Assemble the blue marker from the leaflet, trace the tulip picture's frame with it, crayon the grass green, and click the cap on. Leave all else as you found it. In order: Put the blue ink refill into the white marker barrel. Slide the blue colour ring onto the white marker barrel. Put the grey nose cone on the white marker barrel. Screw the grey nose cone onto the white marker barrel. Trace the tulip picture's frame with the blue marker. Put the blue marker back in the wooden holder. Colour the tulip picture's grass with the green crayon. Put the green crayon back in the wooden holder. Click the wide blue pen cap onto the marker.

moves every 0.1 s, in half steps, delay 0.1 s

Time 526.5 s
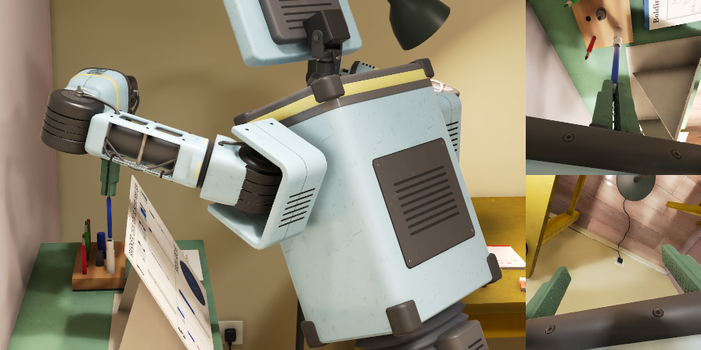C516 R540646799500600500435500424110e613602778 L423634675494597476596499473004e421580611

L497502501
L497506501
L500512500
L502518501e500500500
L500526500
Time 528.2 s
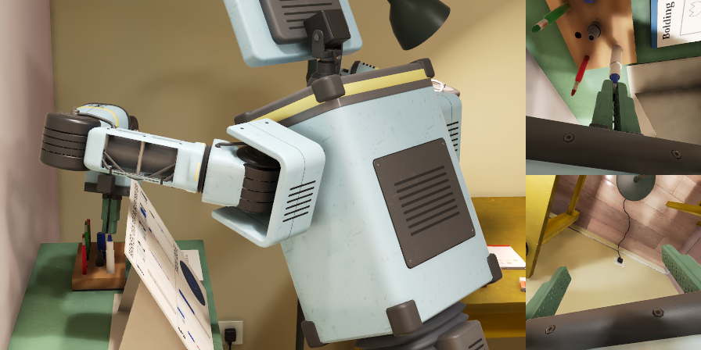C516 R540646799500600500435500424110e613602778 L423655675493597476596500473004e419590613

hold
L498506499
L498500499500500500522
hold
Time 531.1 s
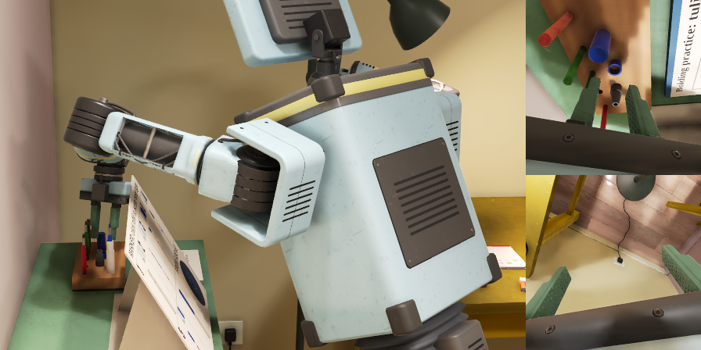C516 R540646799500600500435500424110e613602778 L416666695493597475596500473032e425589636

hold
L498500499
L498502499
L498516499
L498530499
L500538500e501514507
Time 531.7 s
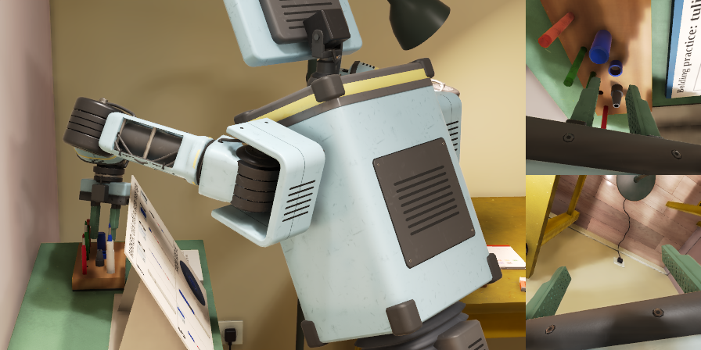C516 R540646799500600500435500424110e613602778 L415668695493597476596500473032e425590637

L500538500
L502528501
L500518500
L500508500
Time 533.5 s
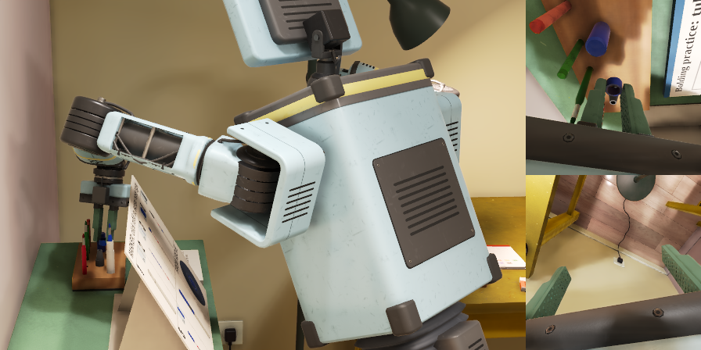C516 R540646799500600499435500424110e613602778 L417663691495597475598500480019e424586632

L520422450500476500500e496446440
L521430448500474500500
L520446450498470499500
L518462455499470497500
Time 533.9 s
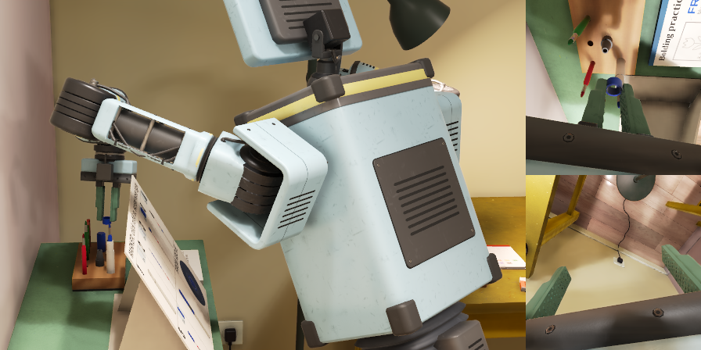C516 R540646799500600499435500424110e613602778 L422648680499597475600500499018e423576619

L511480468499472497500
L506494479500476500500
L502516490500486500500
L501534496
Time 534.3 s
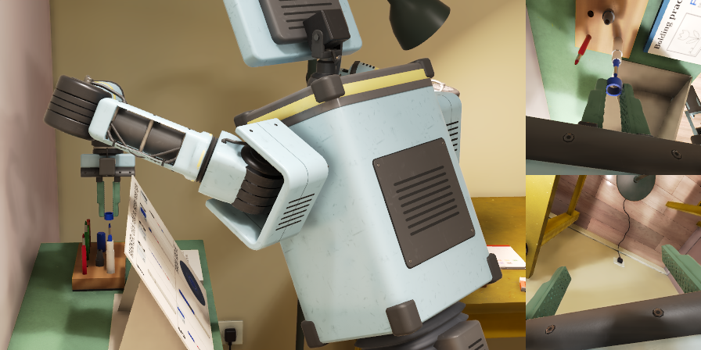C516 R540646799500600500435500424110e613602778 L423647675504597476599500516018e423575614

L500542500
L499538502
L500528500
L500518500
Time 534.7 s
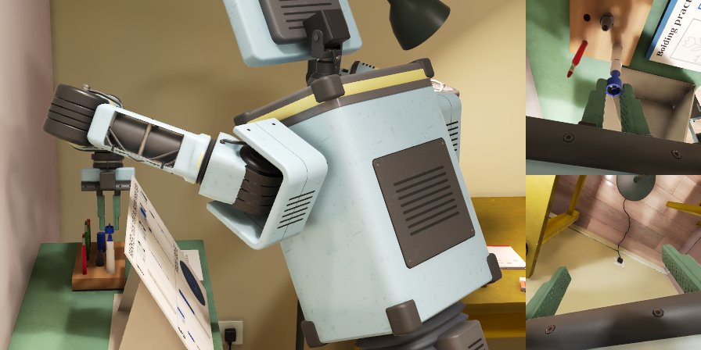C516 R540646799500600500435500424110e613602778 L423655675504597476599499516018e422579615

L500508500
hold
L500500500
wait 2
L500504500
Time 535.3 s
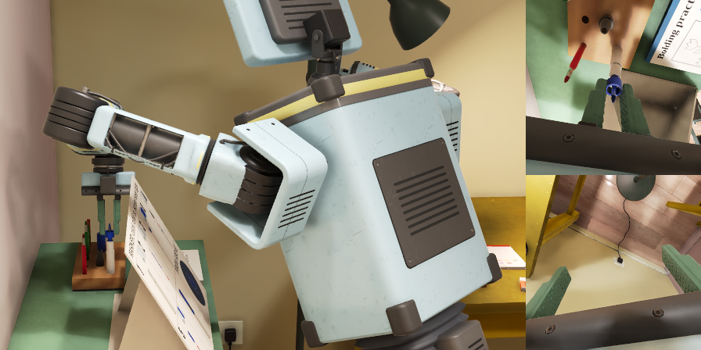C516 R540646799500600500435500424110e613602778 L423656675504597476599500516018e422580615

L500510500
L500510500
L500508500
L500506500
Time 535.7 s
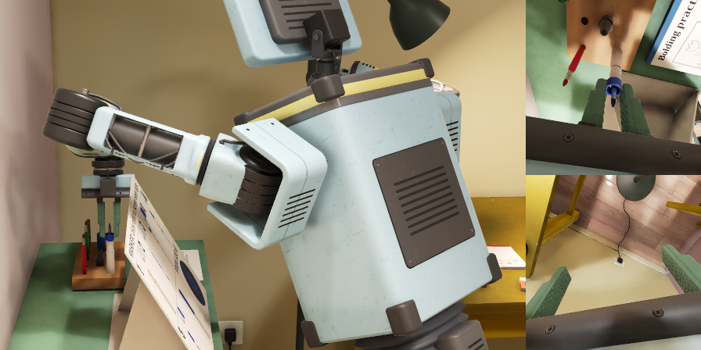C516 R540646799500600500435500424110e613602778 L423657675504597476599500516018e421581615

L500504500
L500504500e502494505
L500504500
L500506500
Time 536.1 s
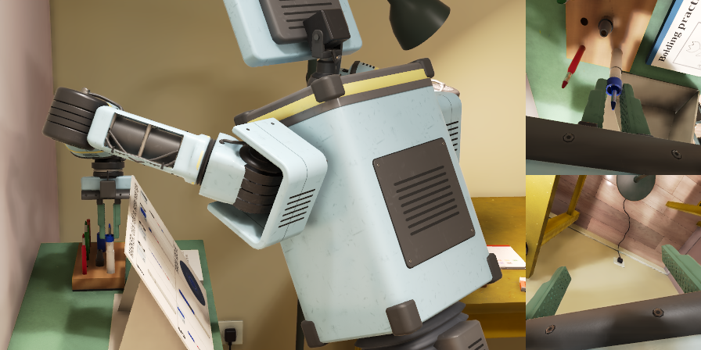C516 R540646799500600500435500424110e613602778 L423658675504597476599499516018e422580616

L500508500
hold
hold
L499508497
hold
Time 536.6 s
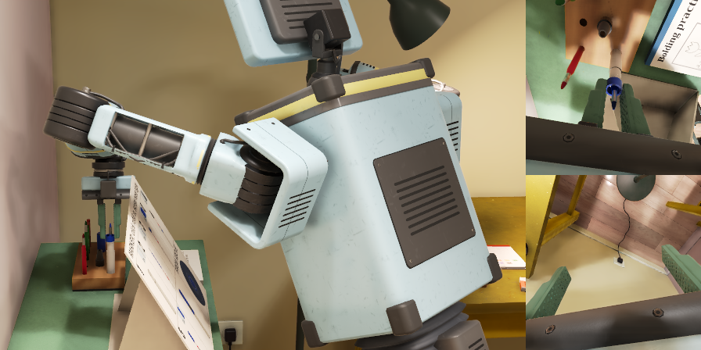C516 R540646799500600500435500424110e613602778 L423658675505597476599499516018e422580616

hold
L499502497
L501498498
hold
L500500500
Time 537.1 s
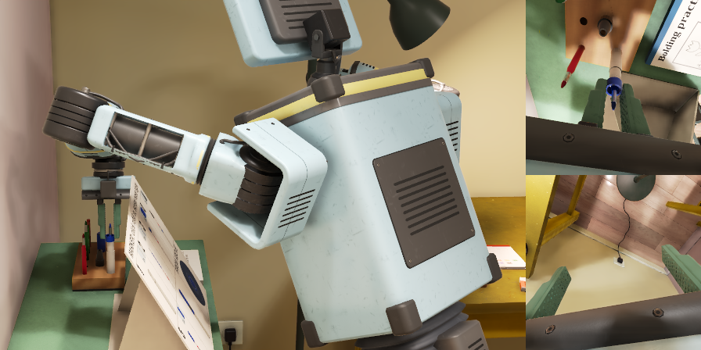C516 R540646799500600500435500424110e613602778 L424658675504597476599499516018e422580616

L500504500
hold
L500504500
L500504500
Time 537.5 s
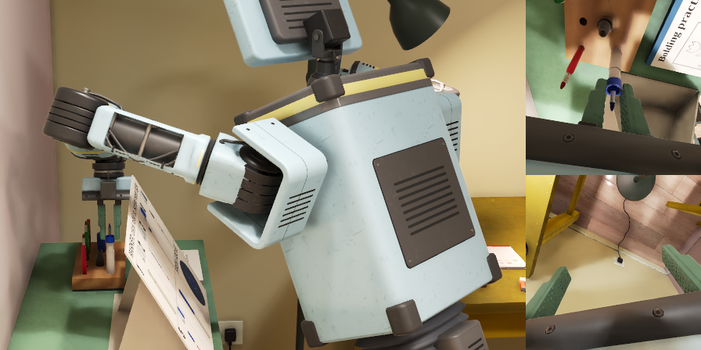C516 R540646799500600500435500424110e613602778 L423658675504597476599500516018e422580616

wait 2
L501500498
L501496498
hold
L500500500
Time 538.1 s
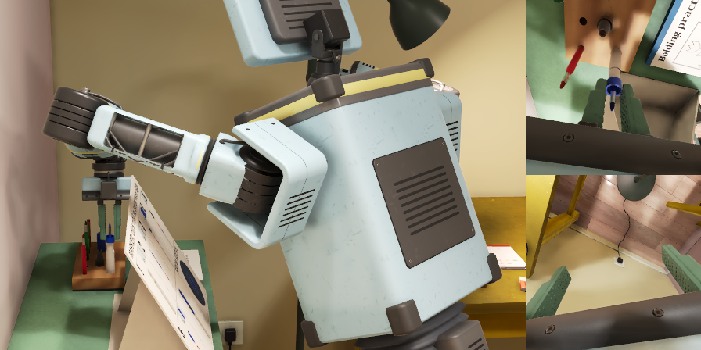C516 R540646799500600500435500424110e613602778 L424658675504597476599500516018e422580616

hold
L497504501
L499504502
L500506500
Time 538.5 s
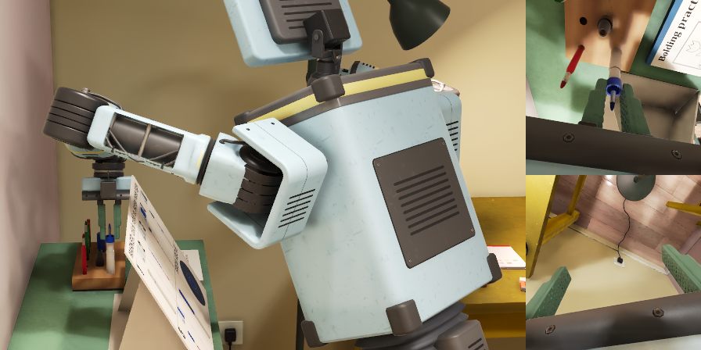C516 R540646799500600500435500424110e613602778 L423658675504597476599500516018e422580616

hold
hold
L501500498
L501496498
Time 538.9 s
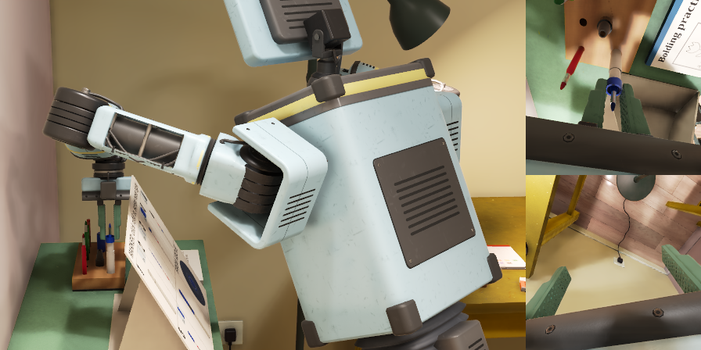C516 R540646799500600500435500424110e613602778 L423658675504597476599499516018e422580616

L500498500
hold
L500502500
L500502500
L500504500
